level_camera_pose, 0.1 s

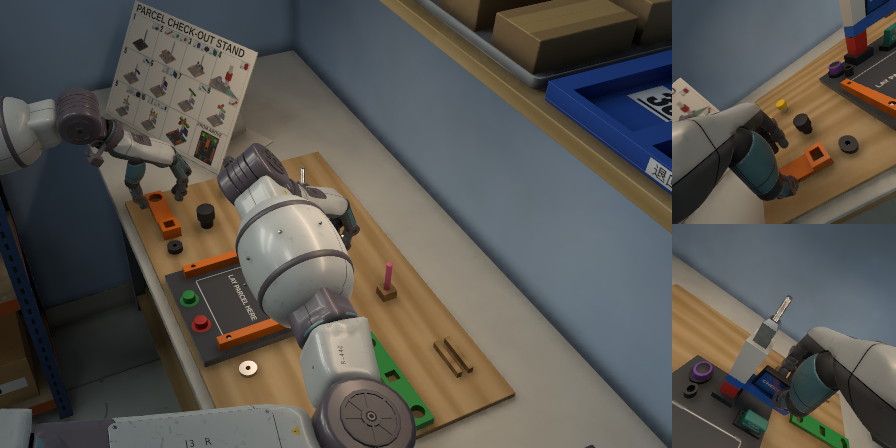R 0 887 972, 6 100 3, 87 -7 49, 23, tips 22 36 153, 30 80 154, 6 80 154. L -344 984 1229, 3 100 2, -90 4 -44, 53, tips 21 -22 153, 30 -94 155, 6 -95 155. Base. Camera 1057, 2 65 76, 100 -3 0
R500722493506600503587493549023t500500500i500500500m500500500 L414746557503600502410504456053t500500500i500500500m500500500 B500500500

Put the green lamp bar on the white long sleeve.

R503714488506600503587493549036t500492500i500508500m499508500
